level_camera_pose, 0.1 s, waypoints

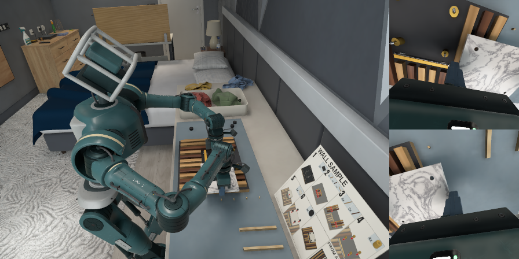R 70 747 722, -1 100 2, 4 2 -100, 0. L 61 747 919, 0 100 -2, 6 -2 -100, 0. Base. Camera 858, -3 53 85, 100 5 0
R517687430499600502504502400000 L515687480500600498506498400000 B500500500

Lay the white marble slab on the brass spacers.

R522685453500600503506503400000 L520684500500600497506497400000 B500501500
